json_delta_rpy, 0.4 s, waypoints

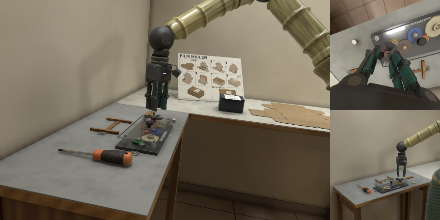R 721 -275 88, 0 -1 -100, 64 77 -1, 34. Base. Camera 623 590 293, 7 -97 -25, -99 -10 9

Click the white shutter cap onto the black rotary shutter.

{"arm": {"position": {"x": -63.0, "y": -81.5, "z": 2.6}, "rotation": {"roll": 0.2, "pitch": 0.1, "yaw": 3.9}, "grip": 0.30}}
